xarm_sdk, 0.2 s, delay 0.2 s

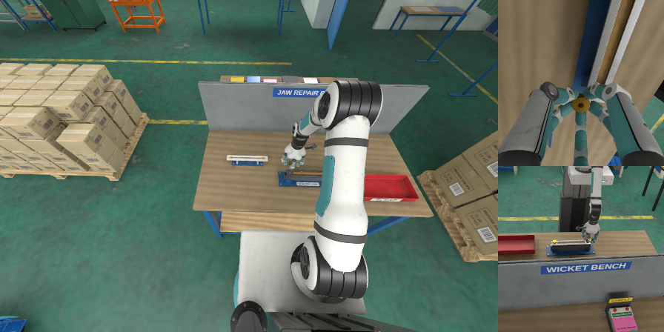R 593 -32 126, 0 0 -100, -74 67 0, 23, tips 0 -20 146, 20 -7 146, 11 16 146, -11 16 146, -19 -6 146. Base. Camera 14 188 944, 56 1 -83, 3 -100 0
arm.set_servo_cartesian([593.4, -31.8, 125.5, -180.0, 0.0, -132.0])
arm.set_gripper_position(124)
arm.move_thumb(0.0, -19.8, 145.8)
arm.move_index(19.6, -6.7, 145.9)
arm.move_middle(11.4, 15.5, 145.6)
arm.move_ring(-11.5, 15.7, 145.8)
arm.move_little(-18.7, -6.2, 146.0)
base.move(0.0, 0.0, 0.0)

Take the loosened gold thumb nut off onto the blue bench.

arm.set_servo_cartesian([656.6, -33.6, 122.3, -179.9, 0.2, -179.2])
arm.set_gripper_position(43)
arm.move_thumb(0.0, -11.7, 141.6)
arm.move_index(5.0, -3.4, 138.3)
arm.move_middle(4.3, 7.7, 140.6)
arm.move_ring(-2.4, 7.7, 139.8)
arm.move_little(-5.1, -4.1, 139.0)
base.move(0.0, -0.2, 0.0)
